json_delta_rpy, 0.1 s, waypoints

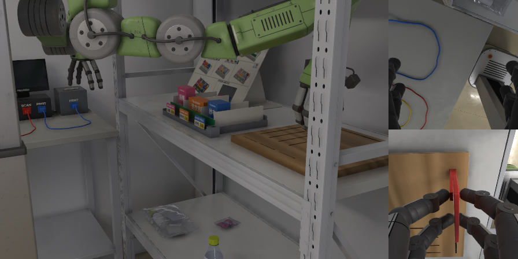R 494 -434 107, -1 14 -99, -100 -1 0, 11, tips 18 -12 146, 18 16 147, -18 8 147, -18 -6 147. L 239 524 82, 0 0 -100, 32 -95 0, 126, tips 18 74 147, 18 -74 147, -18 -74 147, -18 74 147. Base. Camera -166 -1137 359, 45 85 -27, 89 -46 -1

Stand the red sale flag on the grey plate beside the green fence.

{"right": {"position": {"x": -2.1, "y": 11.9, "z": 22.6}, "rotation": {"roll": -0.2, "pitch": -0.5, "yaw": 0.5}, "grip": 0.01, "thumb": {"thumb_x": 0.0, "thumb_y": 29.7, "thumb_z": -18.2}, "index": {"index_x": 0.0, "index_y": -43.1, "index_z": -28.3}, "middle": {"middle_x": 0.0, "middle_y": -41.0, "middle_z": -31.1}, "ring": {"ring_x": 0.0, "ring_y": 40.3, "ring_z": -31.9}}, "left": {"position": {"x": -0.1, "y": 0.6, "z": -0.3}, "rotation": {"roll": -0.1, "pitch": 0.0, "yaw": 0.0}}, "base": {"forward": 0.0, "left": 0.7, "turn_left": 0.0}}
